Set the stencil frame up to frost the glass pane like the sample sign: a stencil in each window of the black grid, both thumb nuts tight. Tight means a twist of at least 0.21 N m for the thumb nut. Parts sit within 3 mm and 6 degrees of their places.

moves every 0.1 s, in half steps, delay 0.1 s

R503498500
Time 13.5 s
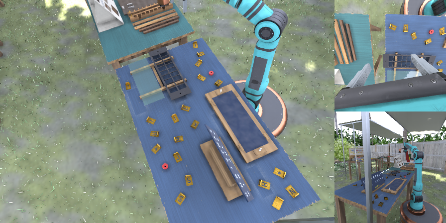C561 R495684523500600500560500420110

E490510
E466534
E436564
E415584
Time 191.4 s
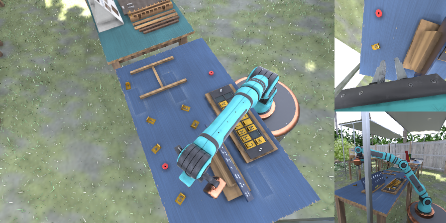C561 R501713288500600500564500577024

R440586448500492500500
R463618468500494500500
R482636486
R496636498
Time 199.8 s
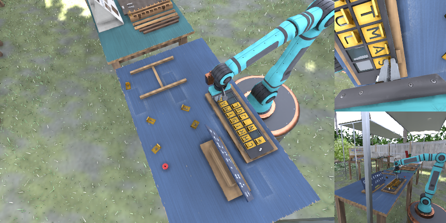C561 R545758408501600500407501463016

hold
R500494500
R497480501
R490462498499502502500
R458446492499510502500
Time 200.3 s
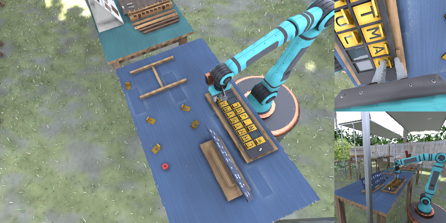C561 R545758408501600500407501463024

R421440482500518500500
R382452473500528500500
R363468469500532500500
R354480466500534500500
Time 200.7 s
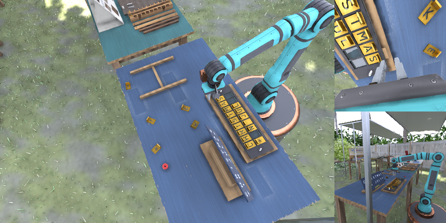C561 R533748405500600500404500472024

R352484466500534500500
R352486466500534500500
R351488466500534502500
R352496467500534502500
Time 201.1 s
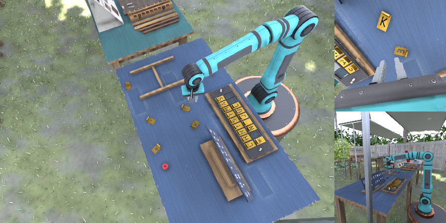C561 R505745399501600500400501494024

R352504465500534502500
R352510465500534502500
R352512465500536502500
R353512465500536502500
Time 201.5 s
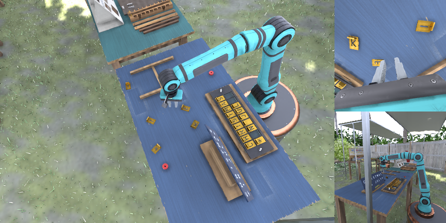C561 R478745392501600500401501516024

R355516466498534502500
R371532470499530502500
R394546475498524501500
R433552483500516500500
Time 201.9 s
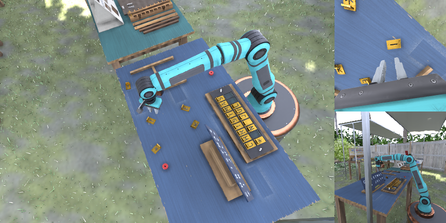C561 R451749386500600500407500537024

R470546491
R495528498
R503510501499500503500
R502500499
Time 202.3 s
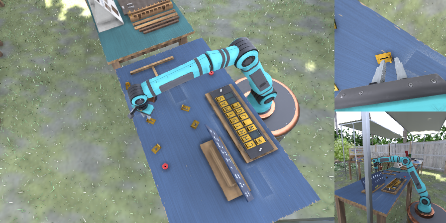C561 R442758384501600500410501543024

hold
hold
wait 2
R504496500
hold
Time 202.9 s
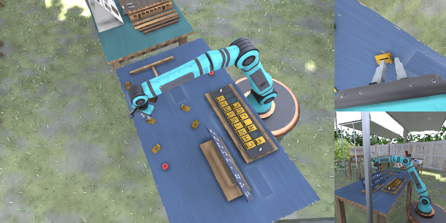C561 R442758384500600500410500543024

hold
hold
R502508499
R502520499
R504528498
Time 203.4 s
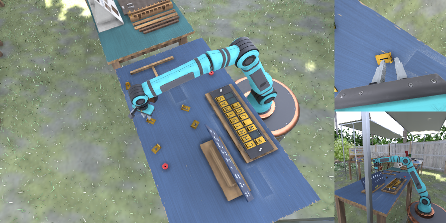C561 R442759384500600500410500543024

R504526500
R503516501
R503506501
hold
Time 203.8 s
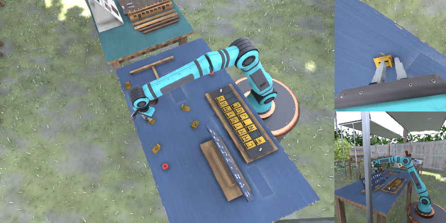C561 R442764384500600500410500543024

hold
R502496499500500500476
hold
hold
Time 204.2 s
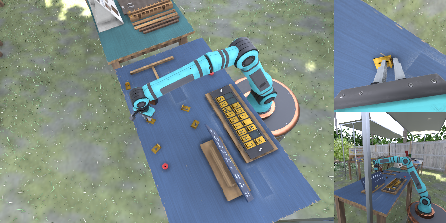C561 R442764384500600500410500543008

hold
R504494500
R504478500
R506456499
R524420495500498500500
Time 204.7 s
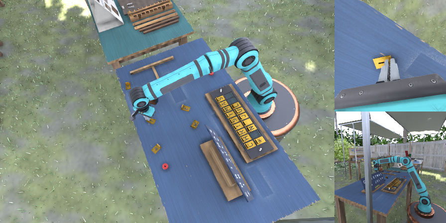C561 R442763384500600500410500543003

R548400490500494500500
R593414482501490502500
R629448473500486500500
R652476468500486500500
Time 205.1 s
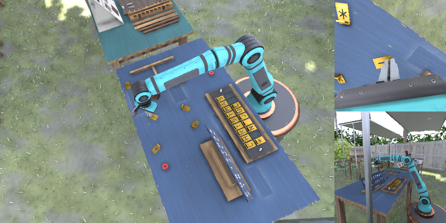C561 R450748382500600500409500540003

R656484468500484500500
R657488469500484500500
R659488468499484498500
R658488469499484498500
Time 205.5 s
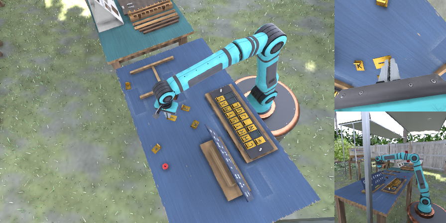C561 R478745377499600500405499531003

R656488470499484498500
R655488468499482498500
R657488468500484498500
R657490468500484498500
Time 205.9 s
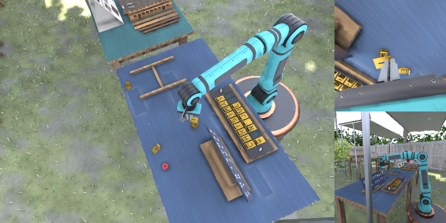C561 R506744371499600500402499521003

R657490468500484498500
R657490468500482498500
R657492466500480498500
R657496465500474498500
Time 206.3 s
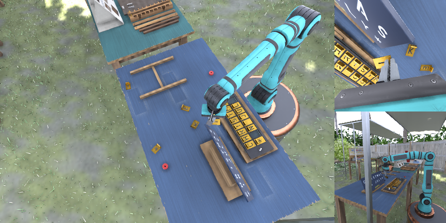C561 R535742365499600500401499511003

R653502460500468498500
R650512455500458498500
R645522451498450498500
R630538453498450498500
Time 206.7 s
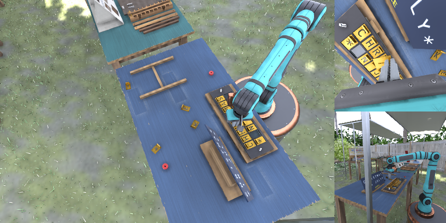C561 R563743358499600501400499492003

R606550459498456498500
R569556474499472498500
R534548486499486497500
R510530495
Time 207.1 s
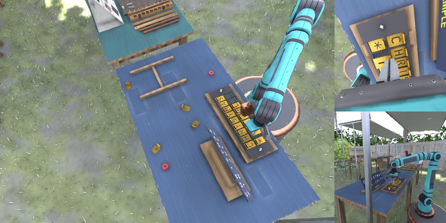C561 R583751350500600500406500465003

R502512501500498500500
hold
hold
hold
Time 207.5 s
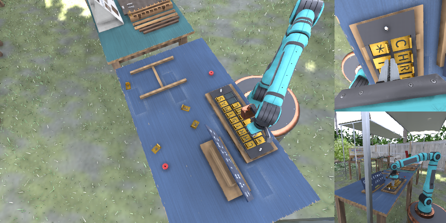C561 R584756350500600500407500463003

hold
hold
hold
R499498502
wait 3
R501498503
R501500503
R501502503
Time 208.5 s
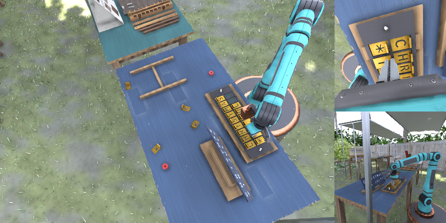C561 R584756350500600500407500463003

R501506503500502500500
R501508503
R501508503
R501508503
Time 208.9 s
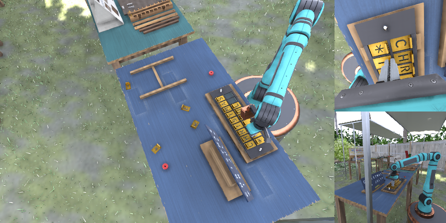C561 R584757350500600500407500463003

hold
hold
hold
R500500500500500500521
hold
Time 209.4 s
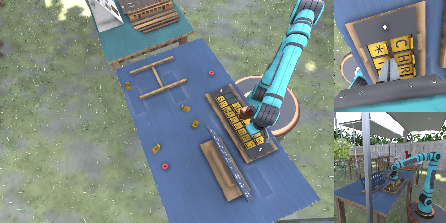C561 R584758350500600500407500463003

hold
R501498503
R501494503
R499478504
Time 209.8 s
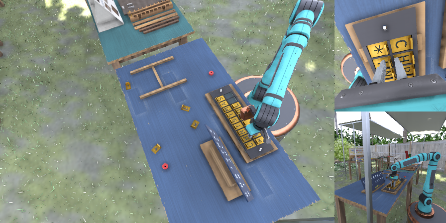C561 R584759350500600500407500463024

R491460507500498500500
R457444522500496500500
R419440537500492500500
R382454551500490500500
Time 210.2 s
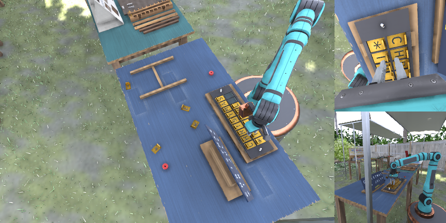C561 R580751352500600500408500462024

R365470558499488502500
R354482562499488502500
R353486564501488503500
R353486563501488503500
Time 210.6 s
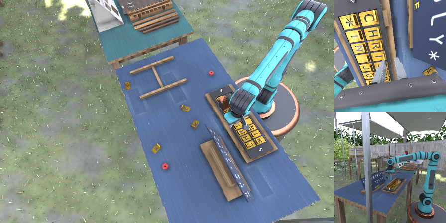C561 R555746362501600499411500455024

R352486563501486503500
R351486556502486501500
R349490543502486501500
R346496514502486501500
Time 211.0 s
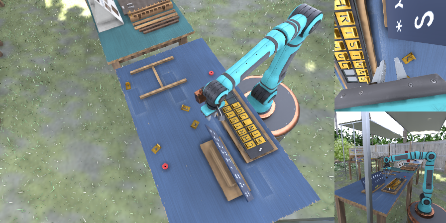C561 R528743373501600500415501447024

R346500485501484503500
R352506452501484503500
R360512431500486503500
R367514418500486503500
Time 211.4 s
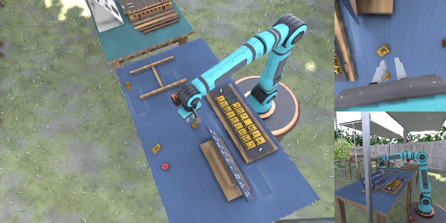C561 R500744369501600500421501439024

R367514414499486502500
R369514411499486502500
R371518413499486502500
R382532422499486501500
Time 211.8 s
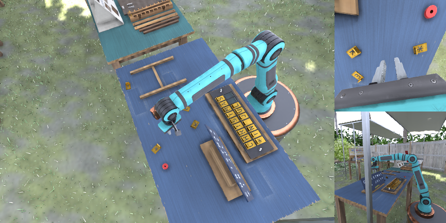C561 R476747353501600500426500433024

R400546434499488501500
R436554457
R471550478
R494530494
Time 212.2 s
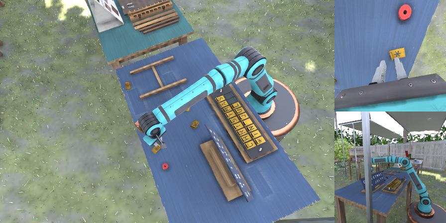C561 R459755342501600500431500428024

hold
hold
hold
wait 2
R503498500
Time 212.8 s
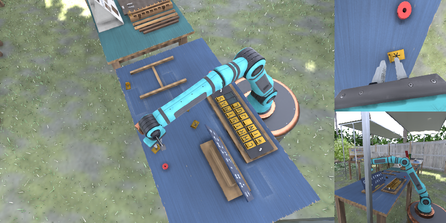C561 R459758342500600500431500428024

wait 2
R503508500
R503520500
R503528500
R503528500
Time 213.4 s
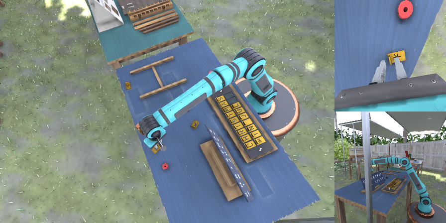C561 R459761342500600500431500428024

R503518500
hold
hold
R501496501
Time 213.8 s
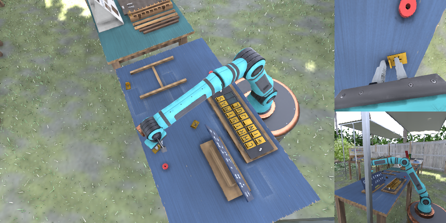C561 R459764342500600499431500428024

hold
R501496501500500500476
hold
hold
hold
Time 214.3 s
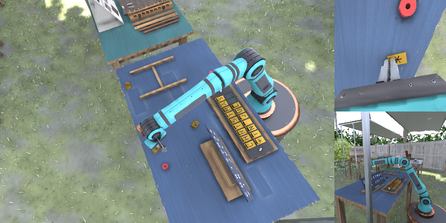C561 R459764342500600500431500428004

R503494500
R503480500
R504460501500498500500
R515426510500490500500
R532402522500476500500
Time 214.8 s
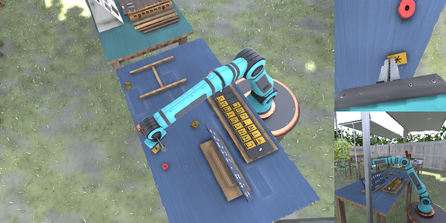C561 R459761342500600500431500428003

R565410547501452501500
R595438569501428502500
R615466582500412500500
R621474587500406500500
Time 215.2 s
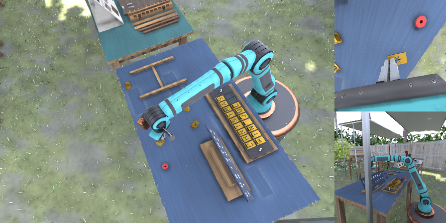C561 R469747349500600500453500412003

R622480586500406500500
R623482586500406500500
R624484587500406498500
R623488588500406498500
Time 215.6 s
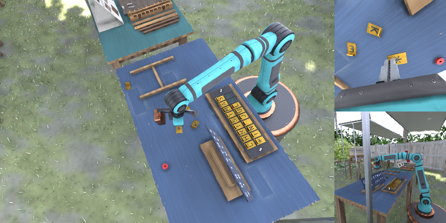C561 R491743365499600500511500401003

R624492587500404500500
R623498587500404500500
R622504588502406501500
R621508586501406499500
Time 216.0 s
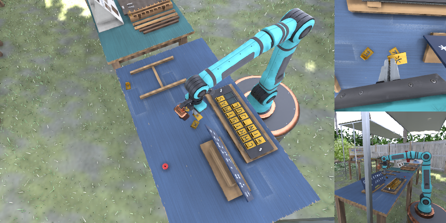C561 R514742381500600499566500425003

R621510586502406499500
R623510587502406499500
R623512588500406500500
R620514586500408498500
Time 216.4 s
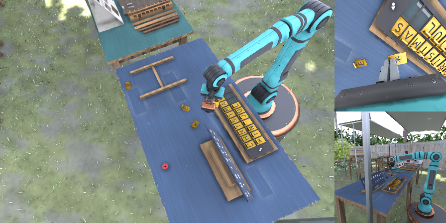C561 R536744397499600500597500476003

R605528575500418498500
R584540561502434498500
R554548537502458498500
R526542518
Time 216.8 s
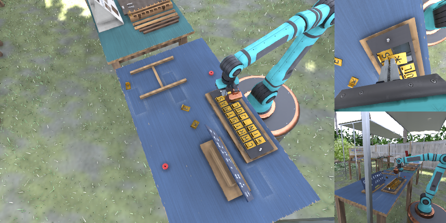C561 R556750411500600499596500529003

R507528505500494500500
hold
hold
hold
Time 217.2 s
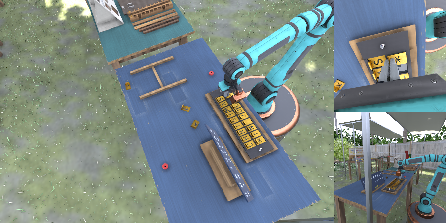C561 R559756413500600500593500538003

hold
R502500501
R503502503
R503506503
R502506501
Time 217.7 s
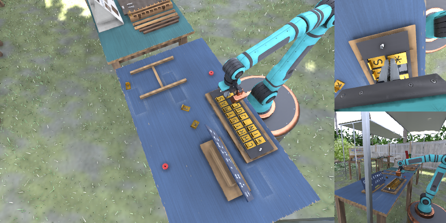C561 R559756413500600500593500537003

R502508501
R502510501
R502498501500500500500
hold
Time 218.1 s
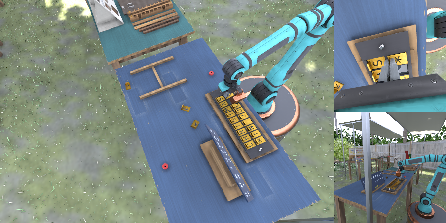C561 R559757413501600500593499537004

hold
hold
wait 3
R500496500
R499494502
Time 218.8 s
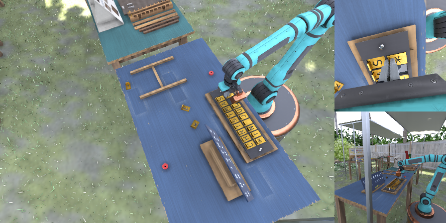C561 R559757413501600501593499538003

R499498502
R501502503
R502508501
R502508501
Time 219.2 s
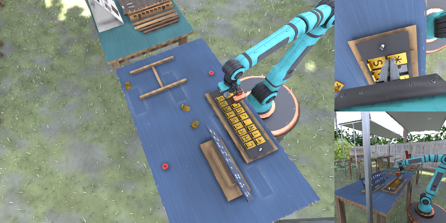C561 R559757413500600500593499538003

R502506501
hold
R502498501
hold
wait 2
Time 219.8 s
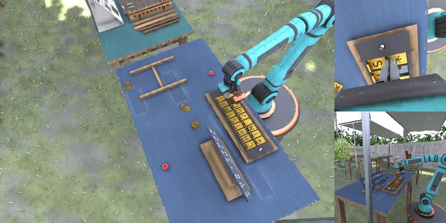C561 R559758413500600500593500538003

hold
hold
R502498501500500500521
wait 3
R501496503
